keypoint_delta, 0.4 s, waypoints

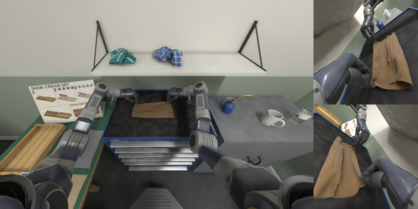R 87 524 548, -30 93 20, -87 -35 34, 0, tips 14 46 124, 23 48 125, 2 49 126, -13 46 122, -28 49 109. L -153 527 543, 30 93 20, -87 35 -34, 0, tips 14 -42 124, 22 -52 126, 4 -51 126, -13 -50 122, -28 -53 109. Base. Head 0 46. Camera 1549, 0 72 70, 100 0 0

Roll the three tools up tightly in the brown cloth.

R503498497499500499492496503t505528486i495484492m503489494r500500500l500501500 L498498498503499501503498501t501496498i500502499m500501499r500500500l500500500 B500500500
